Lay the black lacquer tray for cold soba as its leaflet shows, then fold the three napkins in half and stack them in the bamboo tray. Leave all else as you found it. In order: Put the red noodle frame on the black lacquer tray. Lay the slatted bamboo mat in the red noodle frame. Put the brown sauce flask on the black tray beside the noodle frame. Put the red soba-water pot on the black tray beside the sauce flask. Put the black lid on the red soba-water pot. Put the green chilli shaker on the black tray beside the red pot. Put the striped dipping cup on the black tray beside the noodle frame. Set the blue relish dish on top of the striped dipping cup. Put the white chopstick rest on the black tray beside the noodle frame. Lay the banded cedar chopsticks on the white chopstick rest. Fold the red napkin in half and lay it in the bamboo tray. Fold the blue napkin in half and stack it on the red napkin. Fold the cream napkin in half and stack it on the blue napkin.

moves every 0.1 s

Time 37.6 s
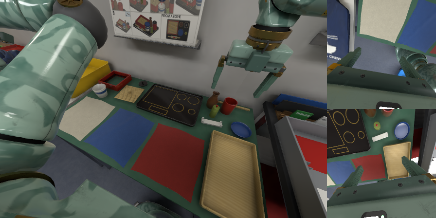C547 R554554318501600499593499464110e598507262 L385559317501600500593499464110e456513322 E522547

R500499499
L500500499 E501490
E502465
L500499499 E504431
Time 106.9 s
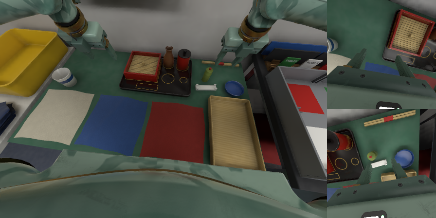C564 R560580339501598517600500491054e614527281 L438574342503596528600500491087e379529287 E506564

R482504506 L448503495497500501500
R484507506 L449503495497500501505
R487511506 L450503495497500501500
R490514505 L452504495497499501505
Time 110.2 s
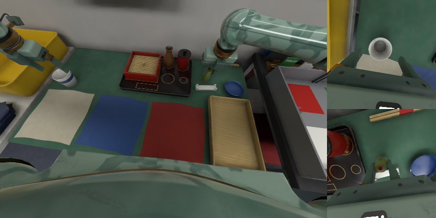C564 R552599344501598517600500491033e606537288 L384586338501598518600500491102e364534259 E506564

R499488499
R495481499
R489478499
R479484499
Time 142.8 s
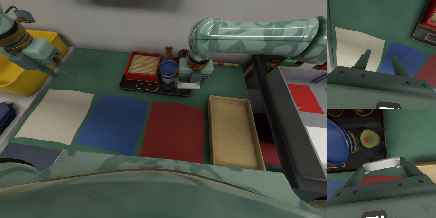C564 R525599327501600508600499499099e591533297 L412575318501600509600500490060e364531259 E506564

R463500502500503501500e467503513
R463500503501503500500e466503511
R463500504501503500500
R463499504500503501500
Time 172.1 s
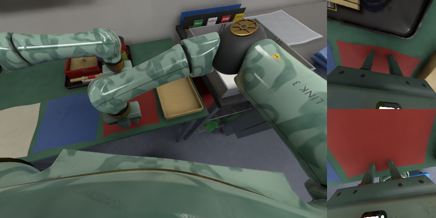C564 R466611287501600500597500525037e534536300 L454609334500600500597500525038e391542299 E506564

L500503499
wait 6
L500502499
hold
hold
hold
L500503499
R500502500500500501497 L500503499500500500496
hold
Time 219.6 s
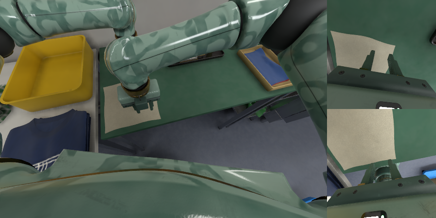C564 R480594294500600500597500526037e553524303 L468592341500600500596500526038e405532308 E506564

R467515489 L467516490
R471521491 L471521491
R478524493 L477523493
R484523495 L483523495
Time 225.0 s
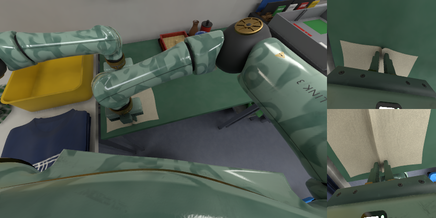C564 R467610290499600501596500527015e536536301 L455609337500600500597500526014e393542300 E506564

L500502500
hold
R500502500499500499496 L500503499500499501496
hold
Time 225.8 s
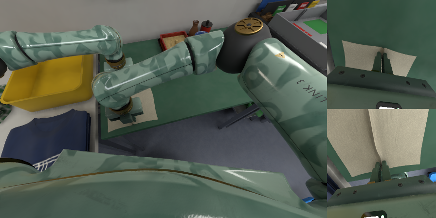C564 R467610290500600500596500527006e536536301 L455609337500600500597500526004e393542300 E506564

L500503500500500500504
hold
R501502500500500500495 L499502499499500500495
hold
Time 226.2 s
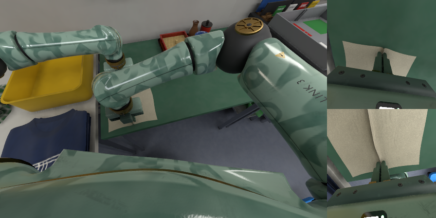C564 R467610290499600500596500527002e536536301 L455609337500600500597500526002e393542300 E506564

L500503500
hold
L500502500
R500503500
hold
L500503500
R501502500
L500503500500500500500
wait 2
R500499500 L500499500
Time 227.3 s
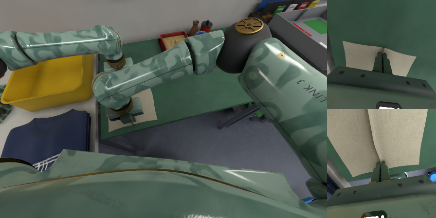C564 R467610290499600500596501527002e537536301 L455609337500600500597500526002e393542300 E506564

R500494500 L500494500
R500486500 L500487500
R501481499 L500481499
R500479499 L501478499
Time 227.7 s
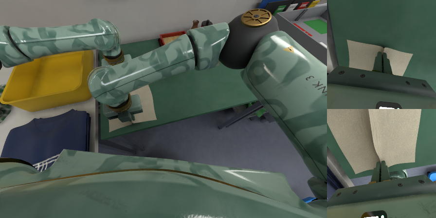C564 R467605290499600500596501526002e537532301 L455604337500600500597500526002e393539300 E506564

R500479499 L501479499
R500479500 L500479500
R500479500 L500479500
R501479500 L501479500
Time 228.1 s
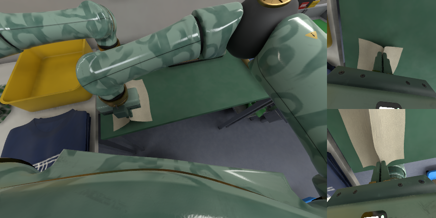C564 R467596290499600500596500526002e538526301 L455595337500600500597500526002e392534300 E506564

R502479500 L503479500
R504480500 L505479501
R506480501 L506480501
R508481502500500499500 L507480502500499500500
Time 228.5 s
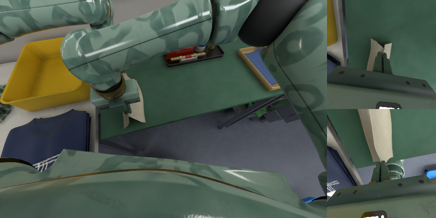C564 R469587291499600500596501526002e540519300 L456586337500600500597500526002e394529301 E506564

R509482502 L508481502
R509484502 L509483502
R508486502 L508486502
R505490501 L505490502
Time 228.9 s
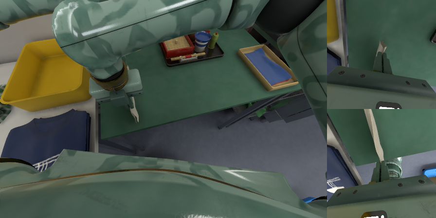C564 R472580292500600500596500526002e543514300 L460579338500600500596500527002e397525302 E506564

R503494501 L503494501
R502497500499500499500
L501499499
R500500500500500500500
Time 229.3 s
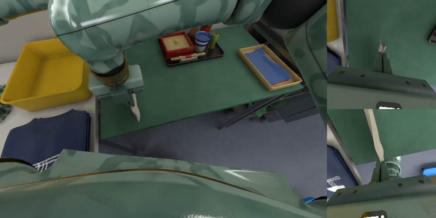C564 R473579292501600499596499526002e544513300 L460577338500600500596500527002e397524303 E506564

hold
hold
hold
B500499500
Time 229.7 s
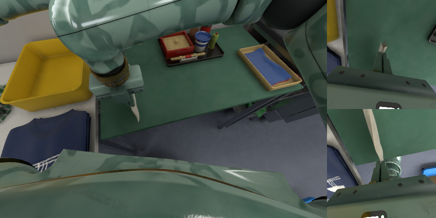C564 R473579292500600500596500526002e544513300 L461577338500600500596500527002e397524303 E506564

B502495500
B505489500
B507483500
B509478500
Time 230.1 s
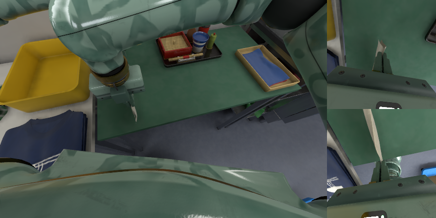C564 R473579292501600500596499526002e544513300 L461577338500600500596500527002e398524303 E506564

B512472500
B514466500
B516461500
L501499500 B518456500
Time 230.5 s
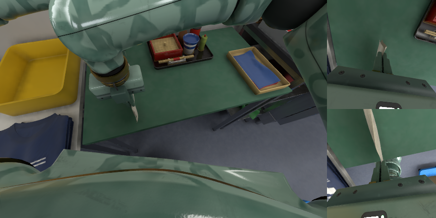C564 R473579292501600500596500526002e544513300 L461577338500600500596500527002e398524303 E506564

B519452500
B520449500
B522446500
B523444499
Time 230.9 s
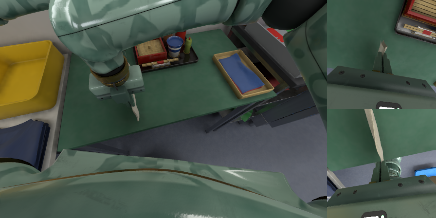C564 R473579292501600500596500526002e544513300 L460577338500600500596500527002e398524303 E506564

B524442499
B524442500
B524441500
B524441500
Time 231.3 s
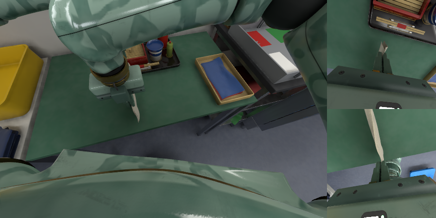C564 R473579292501600500596500526002e545513300 L461577338500600500596500527002e398524303 E506564

B524443500
B523445500
B522447500
B520449500
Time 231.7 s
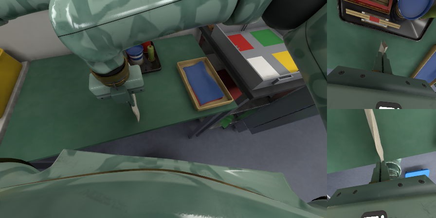C564 R473579292500600500596500526002e544513300 L460577338500600500596500527002e397524303 E506564

B519452499
B518457499
B516462500
B514467500
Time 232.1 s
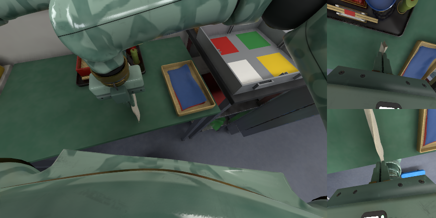C564 R473579292500600500596500526002e544513300 L460577338500600500596500527002e397524303 E506564

B511472500
B509477500
B507483500
B504490500
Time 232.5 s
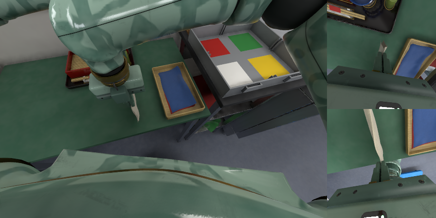C564 R473579292500600500596500526002e544513300 L460577338500600500596500527002e397524303 E506564

hold
hold
hold
hold
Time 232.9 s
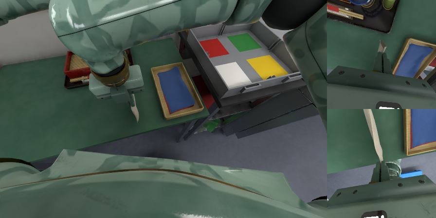C564 R473579292501600500596500526002e544513300 L461577338500600500596500527002e398524303 E506564

hold
hold
hold
hold
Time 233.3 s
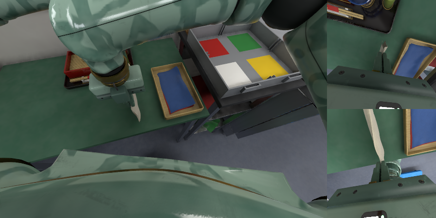C564 R473579292500600500596500526002e544513300 L460577338500600500596500527002e398524303 E506564

hold
hold
hold
hold
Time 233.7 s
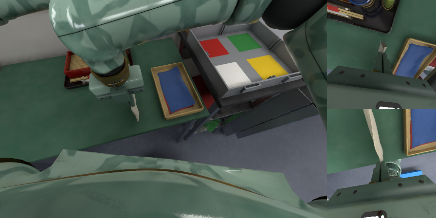C564 R473579292500600500596500526002e544513300 L460577338500600500596500527002e397524303 E506564

hold
hold
hold
hold
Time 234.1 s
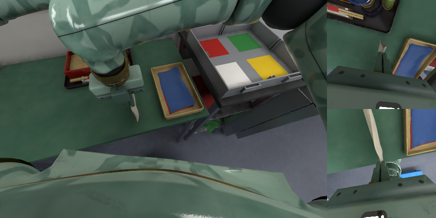C564 R473579292500600500596500526002e544513300 L460577338500600500596500527002e397524303 E506564

hold
hold
hold
hold
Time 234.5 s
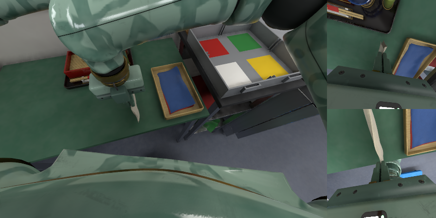C564 R473579292500600500596500526002e544513300 L460577338500600500596500527002e397524303 E506564

hold
hold
hold
R503500501 L503500501
R507500502 L507500502
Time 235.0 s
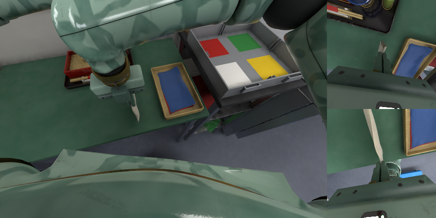C564 R474579293500600500596500526002e545513300 L461577339500600500596500527002e398524303 E506564

R513501504 L512501504
R516502506 L516502506
R517502506 L517502506
R517501506 L517501506
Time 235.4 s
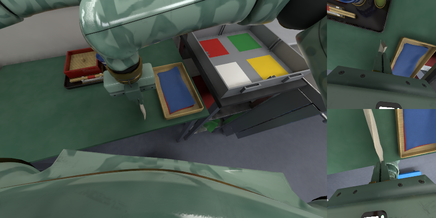C564 R481580295500600500596500526002e551514301 L468578341500600500596500527002e404524306 E506564

R518501506 L518501506
R518502506 L518502507
R518502507500499500500 L518502507
R518502507 L517501507
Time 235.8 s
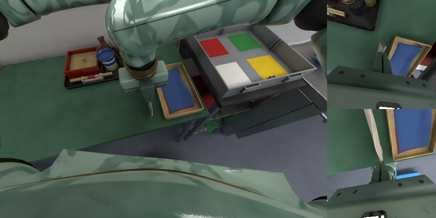C564 R488581298500600500596500527002e559515302 L476579344500600499596500527002e411524310 E506564

R518502506 L517501506
R517502505 L518501506
R517501505 L518501505
R518501505501500500500 L518502505
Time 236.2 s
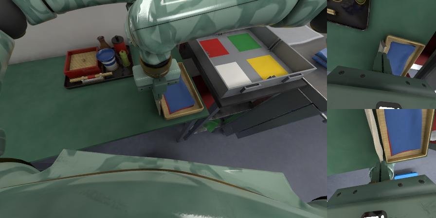C564 R496582301500600500596500527002e567516302 L483580347500600499596500527002e419525312 E506564

R518501505e519506499 L518502505
R518502505 L518501505
R518502505 L518502504
R518503504 L518503504
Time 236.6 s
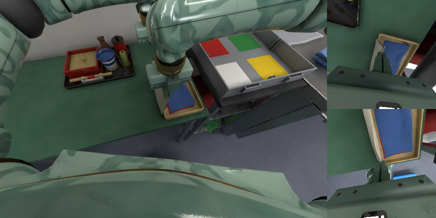C564 R504582303500600500596500527002e575518301 L491581349500600499596500527002e427525314 E506564

R518505504 L517505504
R517507505 L517506504
R516508505 L516508504
R516508504 L516509504501500500500
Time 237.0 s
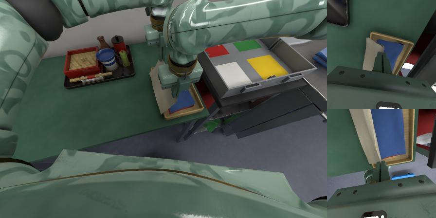C564 R511586305500600500596500527002e582520300 L498584351500600499596500527002e435527315 E506564

R516509503 L515509504
R515510503 L515509504
R514511504 L515511503
R514512504 L514512503
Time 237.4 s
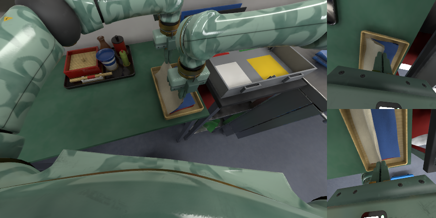C564 R518590307500600500596500527002e588524298 L505589353500600500596500527002e442530315 E506564

R513513503 L513512503
R513513503 L512513503
R512513503 L512514503
R512513503 L511513503
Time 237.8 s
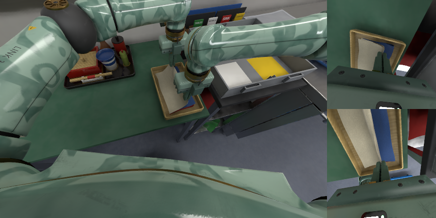C564 R523596309500600500596500527002e593528296 L510595355500600499596500527002e449534315 E506564

R511515503 L511514502
R510515502 L510514502
R508514502 L509514502
R507511502 L507512502
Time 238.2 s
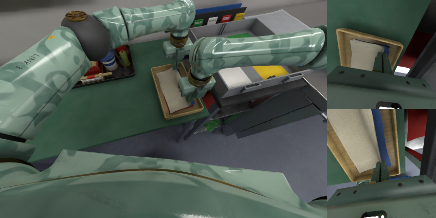C564 R527603310500600500596500527002e596533295 L514601356500600499596500527002e456539313 E506564

R505508501 L505508501
R503505500 L503504500
hold
L500500499
hold
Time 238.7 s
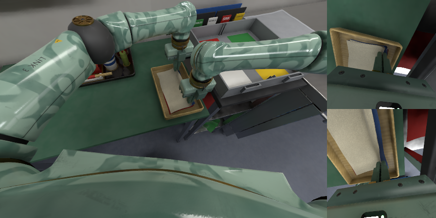C564 R528605310500600500596500527002e597535294 L515603356500600500596500527002e458540313 E506564

hold
R501499500500500500510 L501499500500500500510
R502499500500500500520 L502499500500500500520
R503500501 L503499500
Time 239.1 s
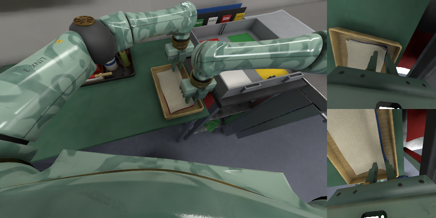C564 R529605310500600500596500527022e598535294 L516603356500600500596500527022e458540312 E506564

R503500501 L503499501
R502499500
L501499500
hold
R500499500
